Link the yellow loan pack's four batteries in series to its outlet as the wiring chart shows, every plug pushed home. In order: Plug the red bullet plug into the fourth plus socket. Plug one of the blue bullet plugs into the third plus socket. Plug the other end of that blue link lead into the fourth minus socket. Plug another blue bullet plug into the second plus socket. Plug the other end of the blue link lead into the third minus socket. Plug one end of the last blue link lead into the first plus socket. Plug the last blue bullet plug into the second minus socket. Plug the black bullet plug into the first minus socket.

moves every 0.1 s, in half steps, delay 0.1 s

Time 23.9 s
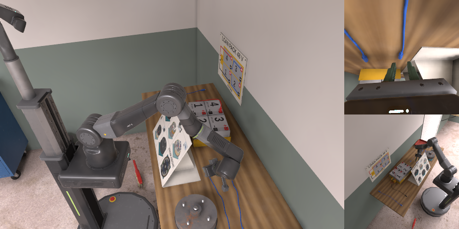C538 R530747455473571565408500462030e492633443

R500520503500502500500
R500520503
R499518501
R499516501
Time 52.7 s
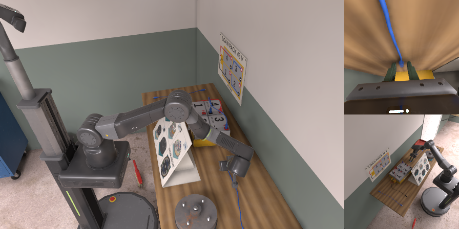C538 R556753466494570571400500492013e498644447

hold
hold
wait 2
R497474503496498502500
R493450507490496502500
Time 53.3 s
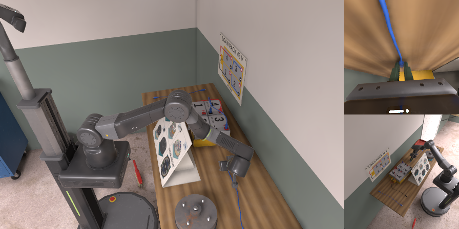C538 R556753466494571571400500492011e497642448

R483446515480492501500
R474456522472486501500
R470466523466484501500
R470472523463484501500
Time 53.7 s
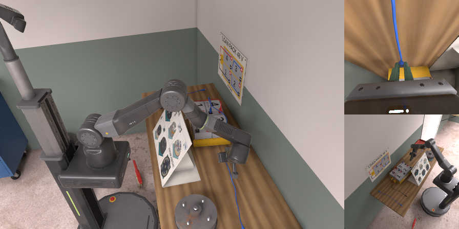C538 R552743470489581558401497485011e492629457

R467472524463484501500
R464466526465482500500
R461462527465484500500
R461462527465484500500
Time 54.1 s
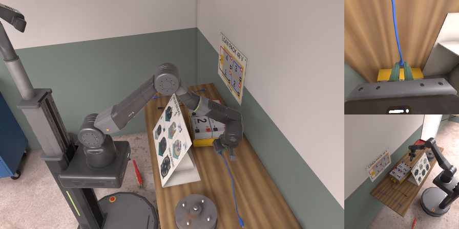C538 R545736475483593533404492474011e484618470

R461466527465484500500
R463470525466484498500
R464472524465484497500
R464472524465482497500
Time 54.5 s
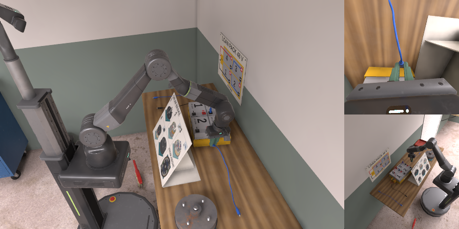C538 R537729481482598506407485466011e476610481

R463468528466482495500
R458462529466484492500
R454458531466484492500
R456460532466484492500
